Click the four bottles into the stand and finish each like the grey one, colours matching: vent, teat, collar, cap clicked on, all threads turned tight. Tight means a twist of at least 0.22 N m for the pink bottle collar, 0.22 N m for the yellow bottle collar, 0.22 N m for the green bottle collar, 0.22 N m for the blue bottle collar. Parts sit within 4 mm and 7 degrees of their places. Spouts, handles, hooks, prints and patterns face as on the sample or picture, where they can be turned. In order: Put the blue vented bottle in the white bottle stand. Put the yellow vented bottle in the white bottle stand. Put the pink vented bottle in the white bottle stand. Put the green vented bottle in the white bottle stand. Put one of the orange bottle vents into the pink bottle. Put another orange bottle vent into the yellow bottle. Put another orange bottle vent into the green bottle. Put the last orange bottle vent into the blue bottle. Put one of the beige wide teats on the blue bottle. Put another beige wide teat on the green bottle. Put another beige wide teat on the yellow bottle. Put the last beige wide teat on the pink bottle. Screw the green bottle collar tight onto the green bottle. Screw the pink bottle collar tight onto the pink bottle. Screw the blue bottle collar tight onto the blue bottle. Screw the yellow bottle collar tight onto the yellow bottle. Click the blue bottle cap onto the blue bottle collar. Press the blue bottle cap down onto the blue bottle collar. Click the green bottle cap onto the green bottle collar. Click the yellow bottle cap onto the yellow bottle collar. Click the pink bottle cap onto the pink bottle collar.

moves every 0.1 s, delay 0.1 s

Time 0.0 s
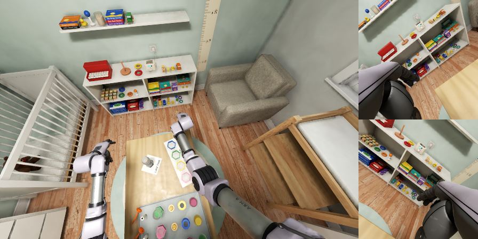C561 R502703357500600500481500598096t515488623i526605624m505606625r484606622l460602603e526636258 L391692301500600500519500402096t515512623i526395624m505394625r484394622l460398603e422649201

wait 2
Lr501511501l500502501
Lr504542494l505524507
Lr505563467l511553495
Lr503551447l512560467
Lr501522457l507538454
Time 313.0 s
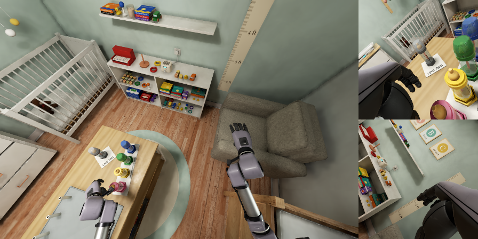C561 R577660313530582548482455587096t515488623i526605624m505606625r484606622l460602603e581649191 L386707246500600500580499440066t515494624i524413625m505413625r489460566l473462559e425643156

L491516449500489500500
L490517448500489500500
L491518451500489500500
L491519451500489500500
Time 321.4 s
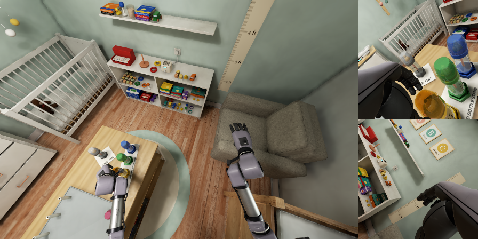C561 R577660313530582549482455587096t515488623i526605624m505606625r484606622l460602603e581649190 L393706266501600500580500441055t514488624i524418626m505418625r488458556l472460551e436651171

L491503447500493500500t500504500i500496500m500495500r500500506l500501505
L491511447500493500500m500499500r500501505l500501504
L491515448500493500500r500501505l500501504
L491518450500494500500r500501503
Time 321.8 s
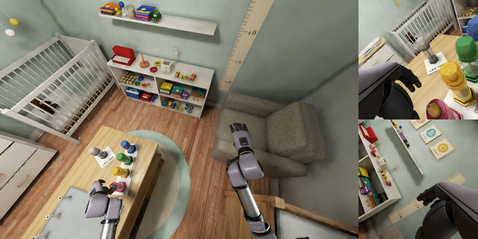C561 R577660312530582548482455587096t515488623i526605624m505606625r484606622l460602603e581649190 L389707244501600500586499449066t514494624i524412626m505412625r489459564l473462557e429641151

L491522450499494500500
L492527452499493500500
L493531455500493500500
L494536460500493500500
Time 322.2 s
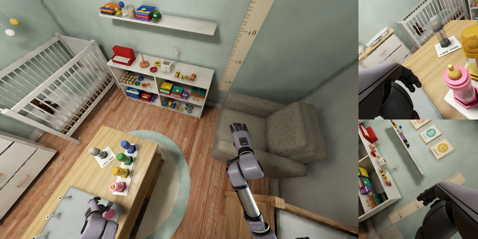C561 R577660312530582548482455587096t515488623i526605624m505606625r484606622l460602603e580649190 L385717223501600499591499458066t514494624i524412626m505413625r489460566l473462559e426633141

L494540466500493500500
L497538479500494500500
L499531489499496500500
L500518496
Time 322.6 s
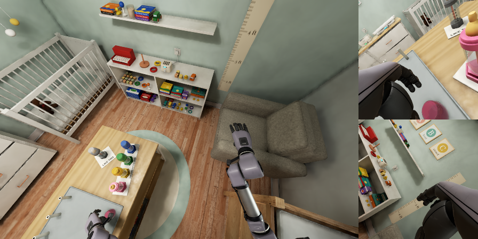C561 R577660312530582549482455587096t515488623i526605624m505606625r484606622l460602603e580649190 L383733211501600499594499466066t514494624i524412626m505413625r489460566l473462559e430636143

L499506499500499500500
hold
hold
hold
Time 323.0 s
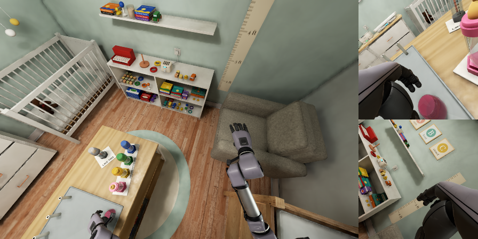C561 R577660313530582549482455587096t515488623i526605624m505606625r484606622l460602603e580649190 L383736210501600499595499468066t514494624i524412626m505413625r489460566l473462559e430637144

hold
L500512500500500501500t501495500i500502499m500503500
L500524501t501494500i500504499m500505500
L501525501t500494500i500505500m500505500
L500519500t500495500i499506500m500505500
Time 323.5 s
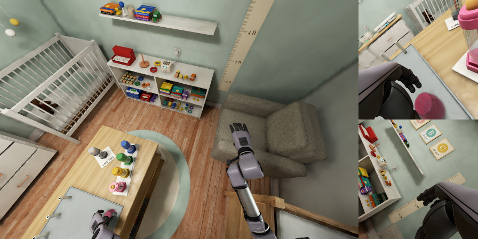C561 R577660313530582549482455587096t515488623i526605624m505606625r484606622l460602603e580649190 L383743210500600499595500468058t515489624i524415625m505416625r489460566l473462559e432640149

L500512500t500495500i499506500m500505500
L500506500501500500500i500505500m500505500
Lt500501500i500501500m500505500
Li500499500m500505500
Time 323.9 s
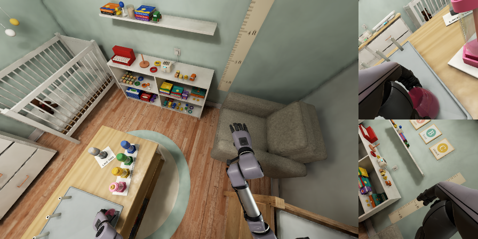C561 R577660313530582549482455587096t515488623i526605624m505606625r484606622l460602603e580649190 L383747211500600500595500468049t515486624i523421625m505422625r489460566l473462559e432642151

Lt500493500i500503500m500502500
Lt501478497i499509499m500506498r500500498l500500498
Lt503466492i499516498m500512496r500500497
Lt503466491i499517497m500515495l500500497
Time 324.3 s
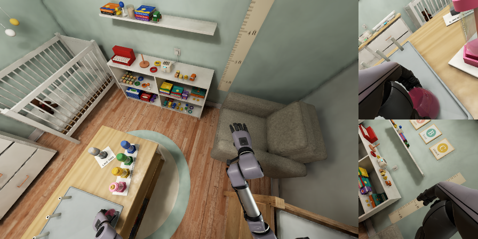C561 R577660312530582549482455587096t515488623i526605624m505606625r484606622l460602603e580649190 L383747210500600500595500468046t515484624i523422625m505423625r489460565l473462558e432642151

L500499500t503466491i498519497m500518495r500500497
L501487501i498519496r500500497l500500498
L501473503l500500498
L501462508t504467490r500500497l500500498
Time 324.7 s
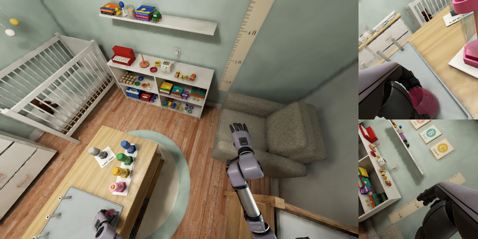C561 R577660313530582549482455587096t515488623i526605624m505606625r484606622l460602603e580649190 L383745210500600500595500468042t514482624i523424625m505425625r489460561l473462556e432641149

L503454515
L504454522r500499497l500499498
L506455526
L507457531
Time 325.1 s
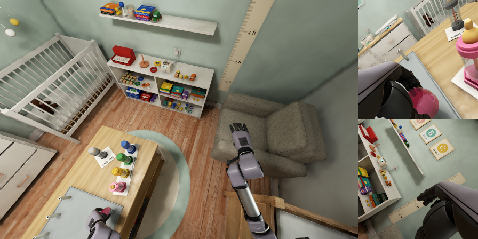C561 R577660312530582549482455587096t515488623i526605624m505606625r484606622l460602603e580649190 L384724218500600500595500468042t514482624i523424625m505425625r488459558l473461553e429635142

L507460533r500499499l500499498
L507462538
L508465539
L509470543
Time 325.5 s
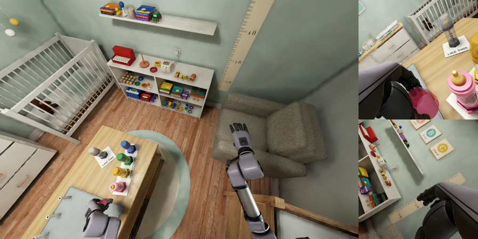C561 R577660312530582549482455587096t515488623i526605624m505606625r484606622l460602603e580649190 L387709230500600500595500468042t514482624i523424625m505425625r488458556l472460551e430638145

L509478543
L508495534
L505509522
L503510510
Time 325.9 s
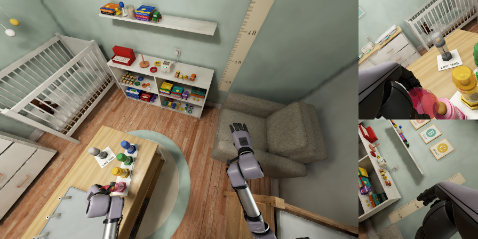C561 R577660313530582549482455587096t515488623i526605624m505606625r484606622l460602603e580649190 L391701248500600500595500468042t514482624i523424625m505425625r488458556l472460551e438648162

L501504504500501500500
hold
hold
L499513499
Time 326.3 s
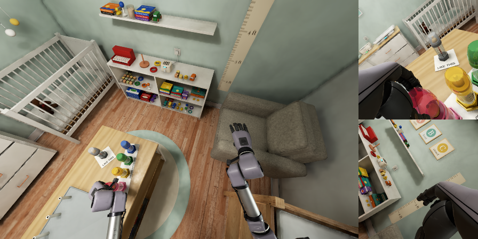C561 R577660312530582549482455587096t515488623i526605624m505606625r484606622l460602603e580649190 L392703250500600500594500467042t514482624i523424625m505425625r488458556l472460551e438649163

L499525498501499501500
L500526499
L500520500
L500511500
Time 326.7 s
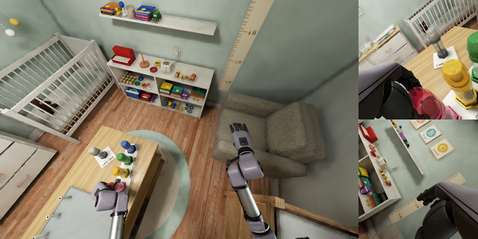C561 R577660312530582549482455587096t515488623i526605624m505606625r484606622l460602603e580649190 L391711249499600500595501468043t514482624i523424625m505425625r488458556l472460551e440649164

hold
Lt505465489m500516495r500499499
hold
hold
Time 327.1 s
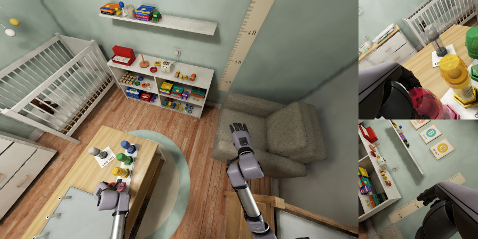C561 R577660313530582549482455587096t515488623i526605624m505606625r484606622l460602603e580649190 L391714249499600501595501468045t515484624i523423625m505425625r488457556l472460551e440650164

L500501499t504463489
L500504499
L501506499
L501507498
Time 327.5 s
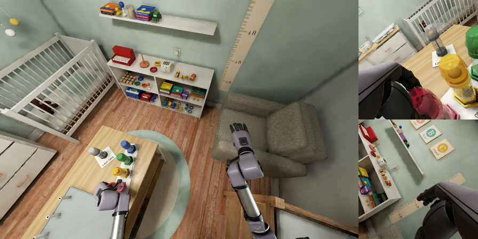C561 R577660313530582549482455587096t515488623i526605624m505606625r484606622l460602603e580649190 L391714249499600501595501468045t515484624i523423625m505424625r488457555l472460551e440650164

L502509497
L502510496
L502510497
hold
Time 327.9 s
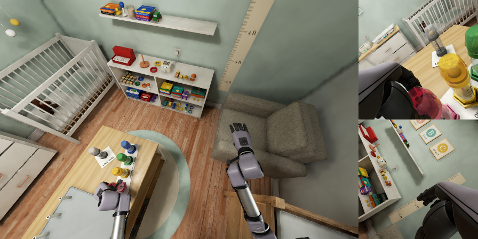C561 R576660313530582549482455587096t515488623i526605624m505606625r484606622l460602603e580649190 L392715249499600501595501467045t515484624i523423625m505424625r488457555l472460551e441650164

hold
L501507497t501481497i499510499m500509498
L501505498t500499500i500501500m500501500
L500503499t500501500i500499500m500499500
L500500499
L500491499t500500499i500499500m500499500
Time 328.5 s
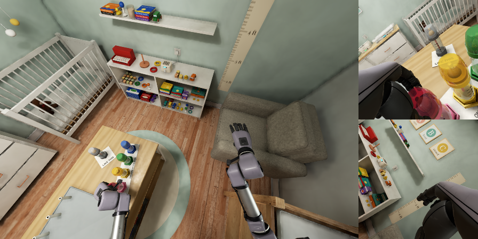C561 R577660312530582549482455587096t515488623i526605624m505606625r484606622l460602603e580649190 L391714249499600501595501468049t515486624i523421625m505423625r488457555l472460551e440650164

L501479499t500501500i500499500m500499500
L505468501t500504500i500496500m500496500r500500501
L511461503t500507500i501492500m500492500r500502505l500501504
L518461506t500508500i501490500m500490500r500501505l501502505
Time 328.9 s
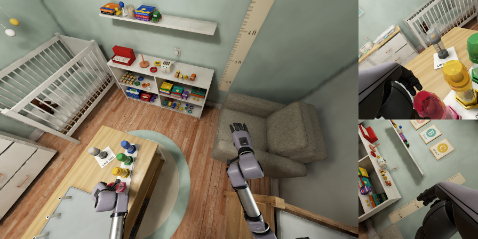C561 R577660312530582549482455587096t515488623i526605624m505606625r484606622l460602603e580649190 L392707249499600501595501468052t515487624i524419625m505421625r488457555l472460551e440649163

L523465506t500509500i501489500m500489500r500501505l500502506
L523474506i501493500m500493500r500501505l500501505
L519482505i500497500r500501505
L510491503i500501500r500501504
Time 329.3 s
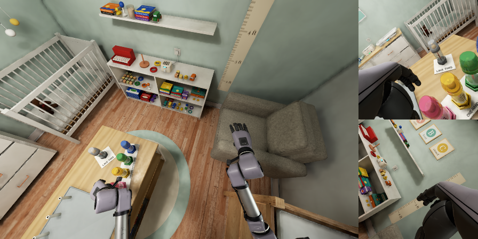C561 R577660312530582549482455587096t515488623i526605624m505606625r484606622l460602603e580649190 L401692251499600501595501468074t515497624i525407625m505409625r489459562l473462557e451650165

Li500502500l500500501
hold
L500501500
hold
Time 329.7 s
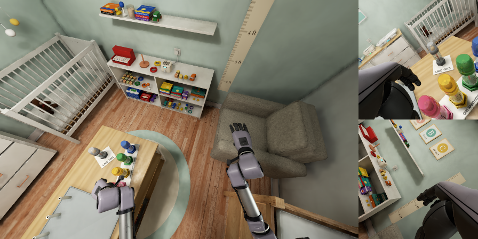C561 R577660313530582549482455587096t515488623i526605624m505606625r484606622l460602603e580649190 L404690252499600501595501468075t515498624i525408625m505408625r489460566l473462559e455651167

hold
hold
L501501500
hold
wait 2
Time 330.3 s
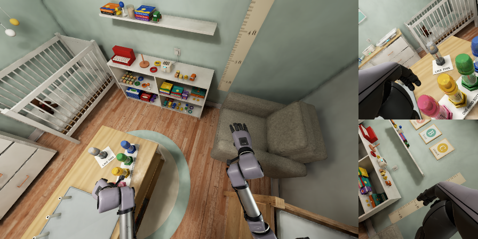C561 R577660312530582549482455587096t515488623i526605624m505606625r484606622l460602603e580649190 L404690252499600501595501468075t515498624i525408625m505408625r489460566l473462560e456651167

hold
hold
hold
hold
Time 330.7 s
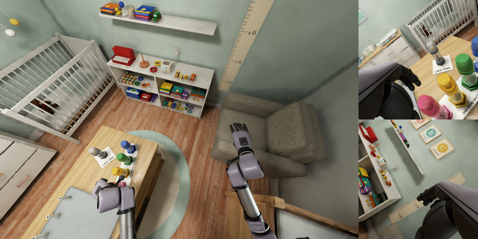C561 R577660313530582549482455587096t515488623i526605624m505606625r484606622l460602603e580649190 L404690252499600501595501468075t515498624i525408625m505408625r489460566l473462560e456651167

hold
hold
hold
hold
